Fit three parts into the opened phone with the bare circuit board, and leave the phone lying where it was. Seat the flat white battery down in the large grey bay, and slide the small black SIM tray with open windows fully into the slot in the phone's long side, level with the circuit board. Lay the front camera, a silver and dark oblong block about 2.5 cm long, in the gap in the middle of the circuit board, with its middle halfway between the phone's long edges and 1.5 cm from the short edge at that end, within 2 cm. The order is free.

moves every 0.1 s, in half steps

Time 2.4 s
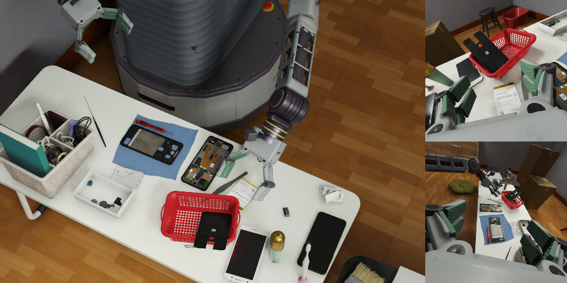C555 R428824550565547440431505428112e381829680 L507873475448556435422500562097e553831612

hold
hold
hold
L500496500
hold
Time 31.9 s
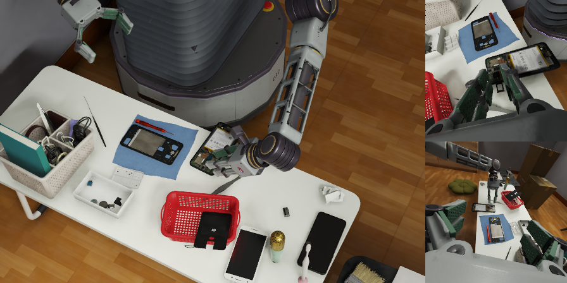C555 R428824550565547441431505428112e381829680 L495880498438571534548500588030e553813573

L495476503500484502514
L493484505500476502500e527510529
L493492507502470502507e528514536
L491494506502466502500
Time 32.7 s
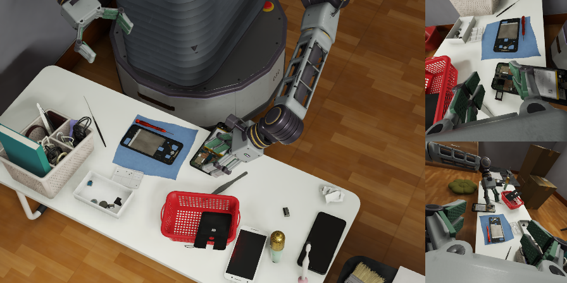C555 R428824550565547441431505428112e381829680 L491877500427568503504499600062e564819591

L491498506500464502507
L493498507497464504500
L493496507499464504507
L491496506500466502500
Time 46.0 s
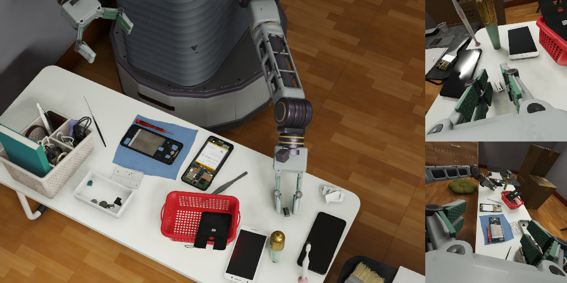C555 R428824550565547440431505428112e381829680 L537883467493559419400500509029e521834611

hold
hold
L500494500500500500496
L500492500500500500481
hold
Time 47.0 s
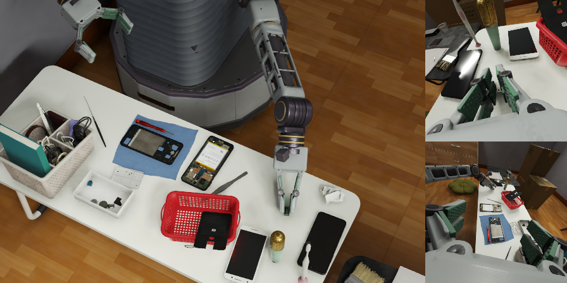C555 R428824550565547440431505428112e381829680 L537881467493559419400500509012e520834611

L484476507500504500500
L467470514500506500500e495502515
L443474524500510500500
L425482533500516500500
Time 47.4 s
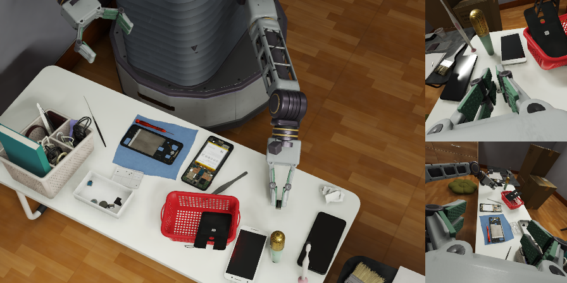C555 R428824550565547440431505428112e381829680 L530877470489559420401500514012e519835615

L412490536498518500500e506504536
L407496538500520500500e526506537
L407496540500520502500e525504531
L405496539500520502500e522502526
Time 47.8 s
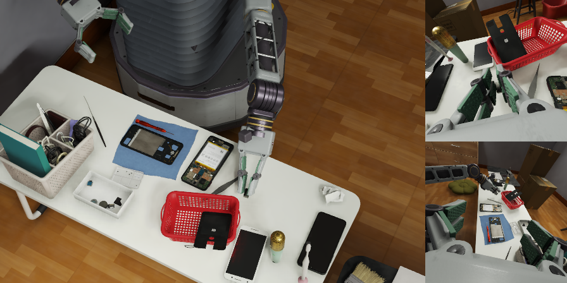C555 R428824550565547441431505428112e380829680 L510876478478559422404500527012e521835623

L405498539500520500500e512500523
L407500540500520500500e511500518
L409502538500520500500e508500514
L418502534500518502500e500500510
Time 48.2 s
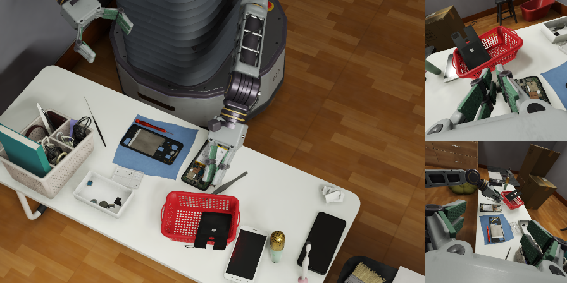C555 R428824550565547440431505428112e381829680 L489876486467559426409501541012e522835628

L438502525500514502500e497500506
L460502517500508500500e497500504
L482500509500504500500
L495498503
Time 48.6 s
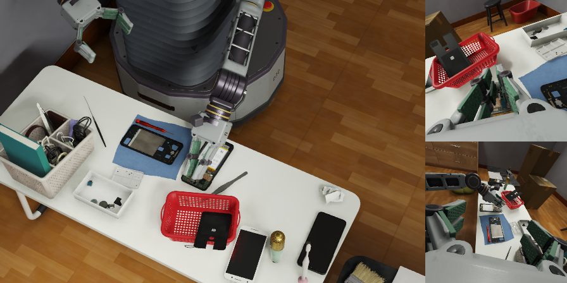C555 R428824550565547440431505428112e381829680 L480877490462559429412500547012e522835629

hold
hold
hold
L502506500
L502514500
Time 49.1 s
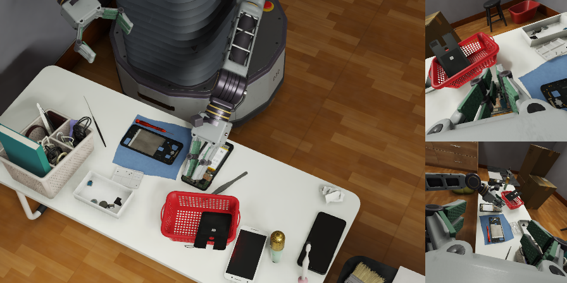C555 R428824550565547440431505428112e381829680 L480878490462559429412500547012e522835629

L500512502
L500506502
L500502502
hold
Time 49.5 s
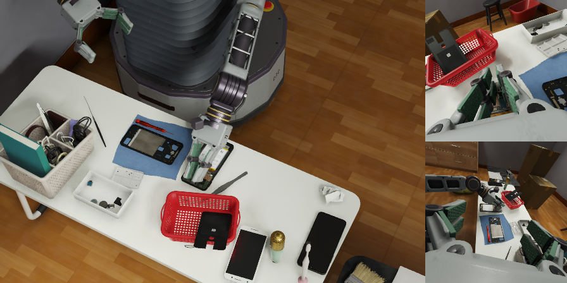C555 R428824550565547440431505428112e380829680 L480881490462559429412500547012e522835629

hold
L500496500500500500511
hold
hold
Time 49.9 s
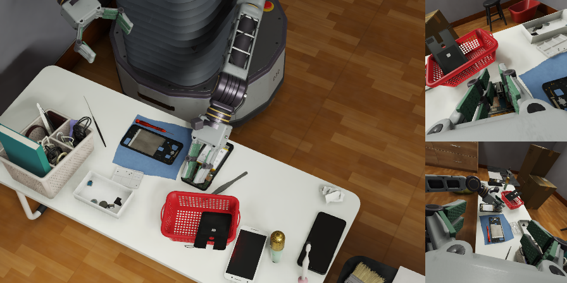C555 R428824550565547440431505428112e381829680 L479881490462559429412500547024e522835629

hold
hold
L502492502
L502484502500500500510
L503470507
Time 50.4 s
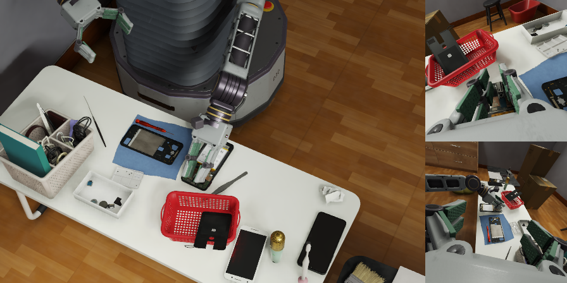C555 R428824550565547440431505428112e381829680 L480879490462559429412500547026e522835629

L506458511500500500519e517500509
L512448523e525500519
L516442532500502500508
L520440536
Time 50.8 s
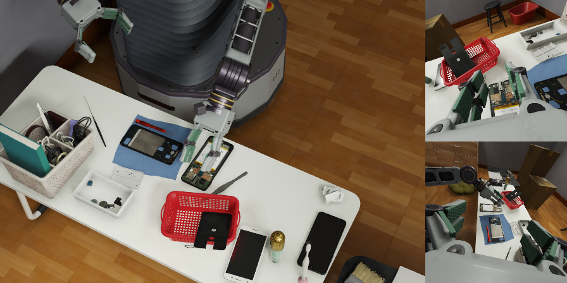C555 R428824550565547440431505428112e381829680 L482869495462559429412500548050e525835634

L522444537
L517456528e516498523
L509470518e522498510
L504486509e516500503
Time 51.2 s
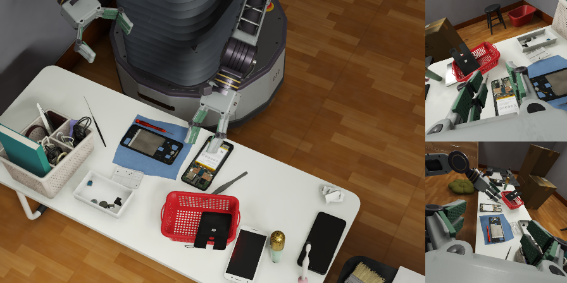C555 R428824550565547440431505428112e381829680 L485860501461559429412500548050e529835639

Le506500501
hold
hold
hold
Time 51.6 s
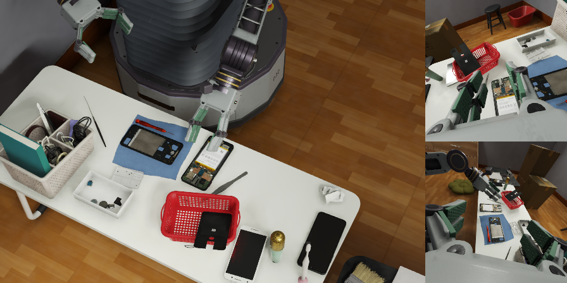C555 R428824550565547440431505428112e380829680 L486859501461559429412500548050e530835639

hold
hold
hold
hold
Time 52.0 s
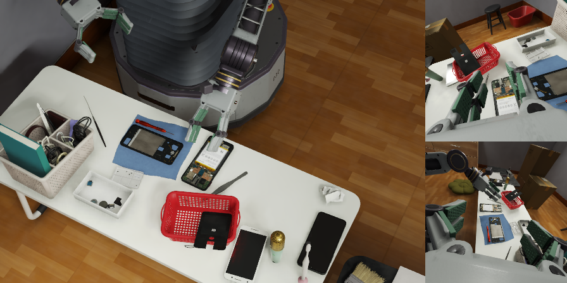C555 R428824550565547440431505428112e381829680 L486859501461559429412500548050e530835639

done
